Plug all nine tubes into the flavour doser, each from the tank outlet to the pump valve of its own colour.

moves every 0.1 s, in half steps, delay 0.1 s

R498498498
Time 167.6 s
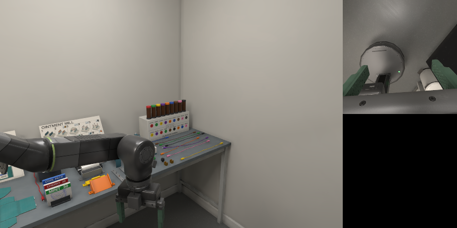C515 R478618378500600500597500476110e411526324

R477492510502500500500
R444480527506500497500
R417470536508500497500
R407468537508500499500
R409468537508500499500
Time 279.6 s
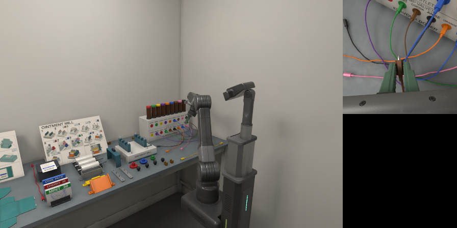C515 R532638691458589517538501593012e551574589

R495500566501536501500
R493504565500538500500
R488508562501538499500
R484514561503536500500
R477522556503532500500
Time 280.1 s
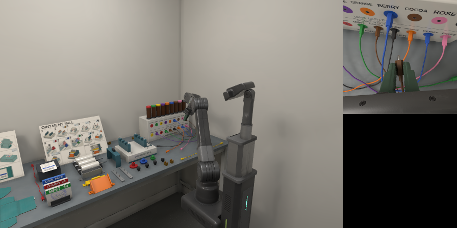C515 R530640709467589531568500573012e547581599

R474526548500526500500
R483514525500516500500
R494502506
hold
hold
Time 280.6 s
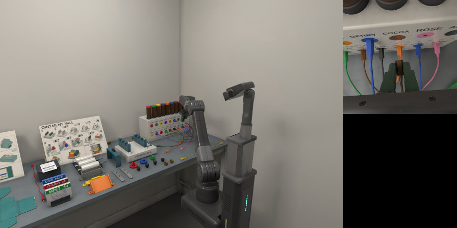C515 R526644718472589536579500561012e544585604

hold
hold
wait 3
R489496511
R477496525
R477498528
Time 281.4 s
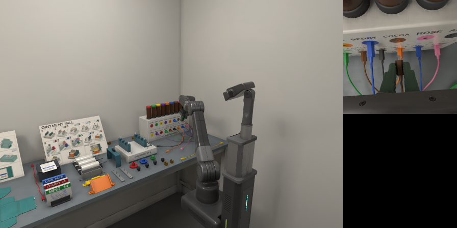C515 R525644720472589536579500561012e543586605

R481498521503500500500
R480498520
R480496522
R480498522
R476498527
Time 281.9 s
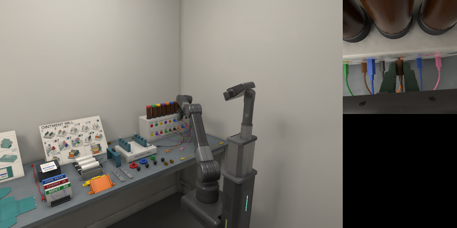C515 R521644725473590535579500562012e540593612

R478500527
R484498518507500504500
R493498507507500504500
R503498494506500503500
R504498493
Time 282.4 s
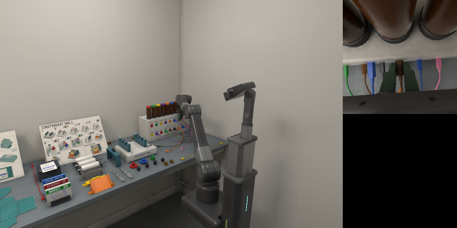C515 R520644726473590534579500562012e539595614

hold
hold
R500498494500500500512
hold
hold
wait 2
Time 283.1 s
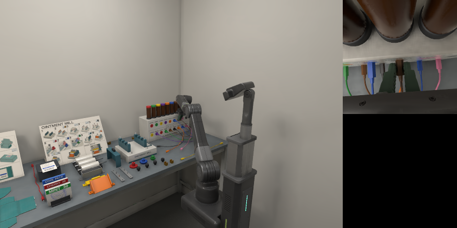C515 R520644726472589536579500562024e540592612

hold
R501494496
R507476487
R514460478500498500500
R516460465500484500500
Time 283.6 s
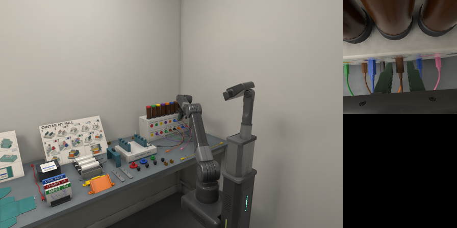C515 R521642725472589535579500562024e541591611

R513472454500468500500
R508482445500462500500
R505492439500462500500
R501500438500462500500
R498502438500462500500
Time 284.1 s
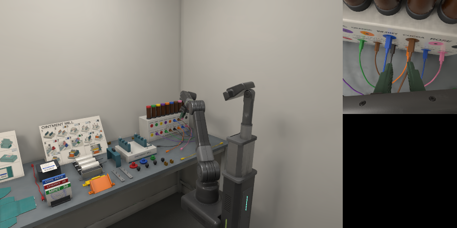C515 R524636712464589527559500581024e545584603

R498506438500464500500
R498508438500464500500
R497508439499462499500
R497508439499462499500
R497510439500462500500
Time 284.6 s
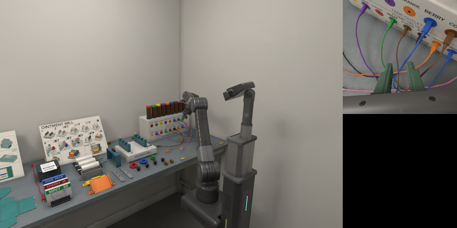C515 R524638696457589513527499596024e548578595

R497510439499462501500
R497510439499462501500
R497512439500462500500
R495512438500464500500
R497516439500464500500
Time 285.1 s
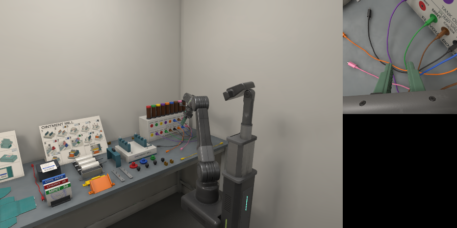C515 R523642680455589496490499600024e549574589

R498518441500462500500
R499520442500462500500
R499522445499462499500
R499524445499462499500
R499528448500462500500
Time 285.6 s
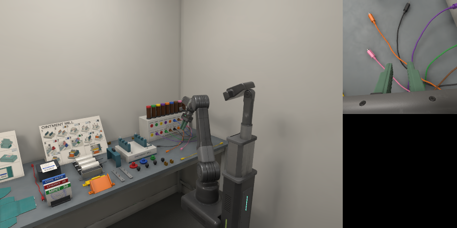C515 R522647664459589480456500590024e548572585

R501532449500464500500
R501534452500464500500
R501536455500462500500
R502538456500462500500
R501542458500464500500
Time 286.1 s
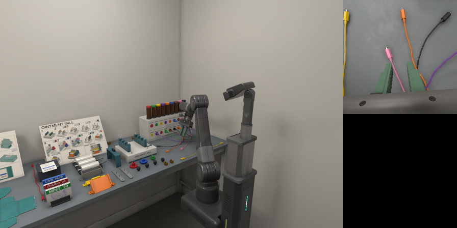C515 R522657651469589467427499568024e546571583

R501544460500466500500
R502542465500470500500
R502526479500482500500
hold
hold
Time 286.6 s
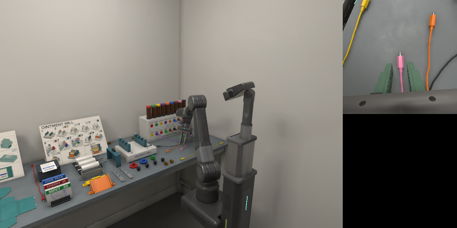C515 R523668641479589459410499544024e543572583

hold
hold
R494522494501506499500
R490544490500510497500
R492544489
R496534490
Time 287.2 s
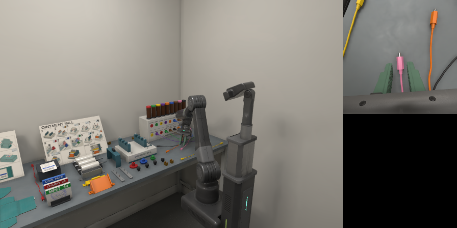C515 R521674640479589460412501548024e542573585

R499524493
R500516497
R500508497
hold
hold
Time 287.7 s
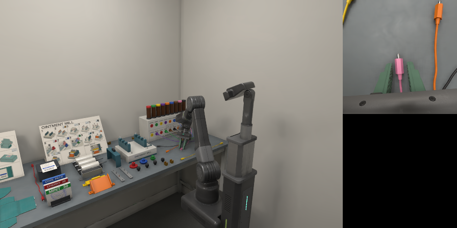C515 R521679640478589460412500548024e541574587

R500500497500500500476
hold
hold
hold
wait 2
R508466500500512500500
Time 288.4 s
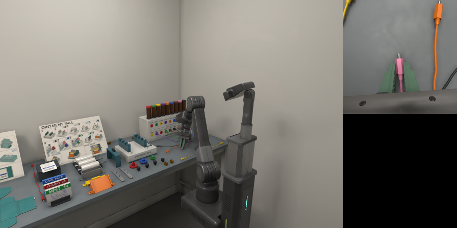C515 R521679640478589460412500548012e541574587

R517432503500524500500
R523420509500532500500
R522426517500536500500
R527432524500538500500
R529436530500538500500
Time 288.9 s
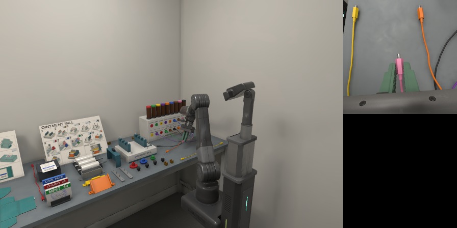C515 R526662643469589467428500570012e547569579

R533440534500538500500
R536446540500538500500
R542456546500538500500
R546464550500538500500
R549474553500538500500
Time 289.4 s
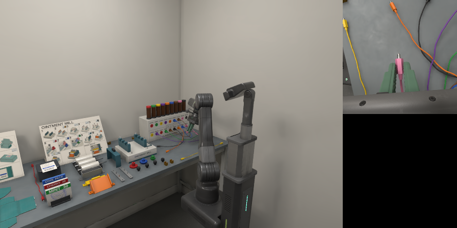C515 R538647656458589482462501593012e554568577

R552482556501538499500
R551488559501536499500
R549492559500536500500
R544494563501538501500
R536492568503538500500
